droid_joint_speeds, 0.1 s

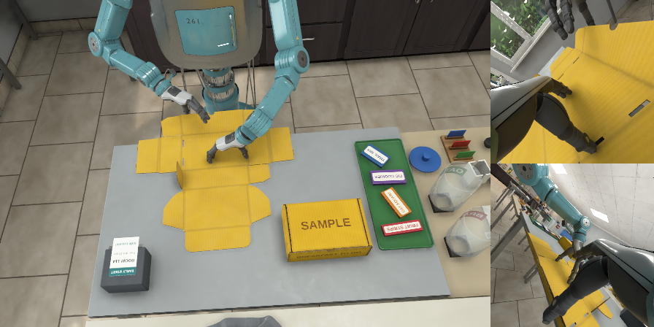R joints 1 36 -33 127 32 -30 -6, 378 -60 861, 35 41 -84, 56 63 54, 96, tips 21 -22 119, 21 106 124, 4 106 125. L joints 49 12 -42 66 66 -74 -64, 512 44 794, 3 -1 -100, 2 100 -1, 96, tips 15 13 122, 21 -106 124, 0 -112 124. Torso joints 305. Base. Camera 1277 122 1950, -54 -2 -84, 5 100 -5

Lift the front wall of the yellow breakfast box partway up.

[0.27, -0.31, 0.13, -0.18, -0.33, -0.28, 0.33, 0.01, -0.001, 0.021, 0.008, 0.000, 0.000, 0.000, 0.000, 0.000, 0.000, -0.01, 0.01, 0.00, 0.05, -0.01, -0.01, 0.03, 0.00, 0.000, 0.000, 0.000, 0.000, 0.000, 0.000, 0.005, 0.019, 0.001, 0.000, 0.000, 0.000, 0.00]
